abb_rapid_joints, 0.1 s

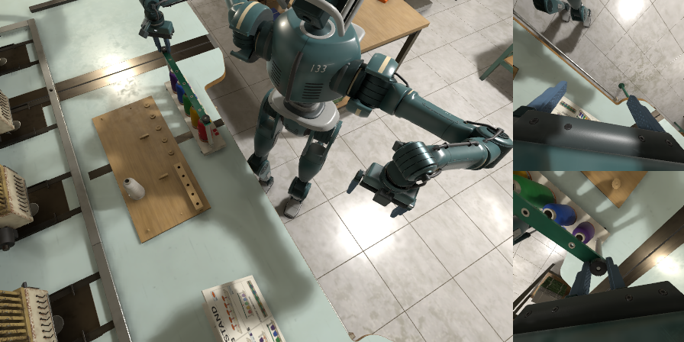R joints 93 136 -92 109 -92 90 -51, 98 -611 214, 0 0 -100, 40 -92 0, 28. L joints 122 75 -95 112 108 -110 40, 363 359 385, 0 0 -100, 0 100 0, 110. Torso joints 476. Base. Camera 758 234 1068, -40 -22 -89, -53 85 3
T_ROB_R: MoveAbsJ [92.5,136.4,-92.1,109.5,-91.9,90.3,-50.6], vmax, fine, tool0;
T_ROB_R: g_MoveTo 27.7;
T_ROB_L: MoveAbsJ [121.8,74.8,-95.0,111.8,108.0,-110.5,39.9], vmax, fine, tool0;
T_ROB_L: g_MoveTo 110.0;
Set_torso [476.3];
Set_base [0.0,0.0,0.0];

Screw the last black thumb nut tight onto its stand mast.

T_ROB_R: MoveAbsJ [93.4,136.7,-92.6,109.8,-92.8,90.4,-27.6], vmax, fine, tool0;
T_ROB_R: g_MoveTo 21.3;
T_ROB_L: MoveAbsJ [121.7,74.9,-95.0,111.9,108.0,-110.4,39.9], vmax, fine, tool0;
Set_base [0.0,0.2,0.0];
